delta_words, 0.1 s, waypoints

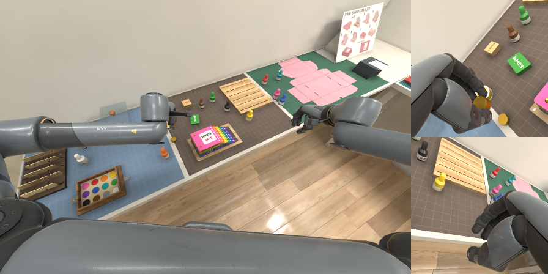R 366 486 376, -1 100 0, -1 0 100, 21, tips 17 28 123, 25 66 125, 6 66 124, -13 40 67. L -135 496 403, 0 100 -1, 14 0 -99, 18, tips 17 -29 123, 25 -63 124, 6 -65 124, -14 -43 56. Base. Head 4 56. Camera 639, 0 83 56, 100 0 0

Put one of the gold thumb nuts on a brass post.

R left 1 tipaway 0 close 1t500500500i500500500m500501500r500500499 L right 77 down 10 near 10 cw 11 close 15t501489498i500505498m500506498r500500500 B500500500 E497498
